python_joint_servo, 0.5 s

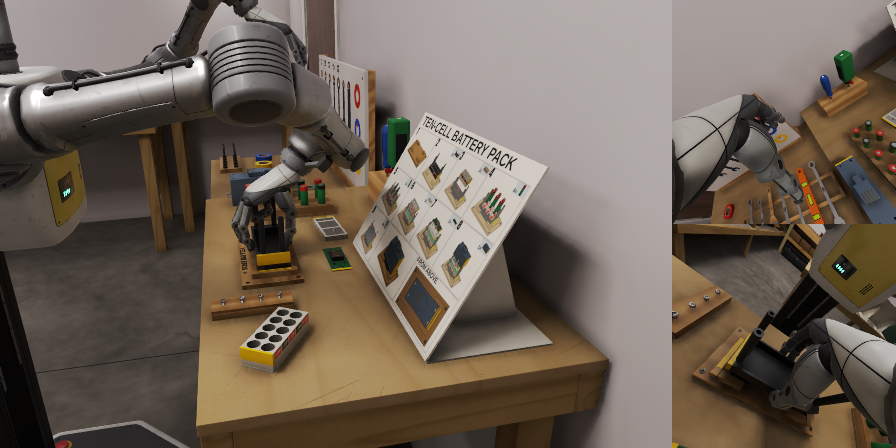R joints 98 41 -108 90 -42 82 50, 478 -77 46, 0 0 -100, -100 1 0, 54, tips 12 13 134, 26 83 135, 7 84 135, -11 47 60. L joints 57 78 -13 123 82 -103 52, 560 368 326, 0 0 -100, -100 0 0, 104, tips 9 10 133, 25 -112 135, 6 -113 135, -11 -113 131. Torso joints 640. Base. Camera 419 -1038 448, 18 91 -36, 98 -21 -2
right.servo_j([1.712, 0.719, -1.885, 1.567, -0.727, 1.428, 0.874])
right.gripper.move(0.054)
right.move_thumb(0.012, 0.013, 0.134)
right.move_index(0.026, 0.083, 0.135)
right.move_middle(0.007, 0.084, 0.135)
right.move_ring(-0.011, 0.047, 0.060)
left.servo_j([1.003, 1.365, -0.225, 2.150, 1.425, -1.791, 0.899])
left.gripper.move(0.104)
left.move_thumb(0.009, 0.010, 0.133)
left.move_index(0.025, -0.112, 0.135)
left.move_middle(0.006, -0.113, 0.135)
left.move_ring(-0.011, -0.113, 0.131)
torso.move(0.640)
base.move(0.000, 0.000, 0.000)

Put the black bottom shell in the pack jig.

right.servo_j([1.703, 0.720, -1.888, 1.568, -0.733, 1.420, 0.873])
right.gripper.move(0.039)
right.move_thumb(0.013, 0.028, 0.133)
right.move_index(0.025, 0.077, 0.135)
right.move_middle(0.007, 0.078, 0.134)
right.move_ring(-0.011, 0.046, 0.061)
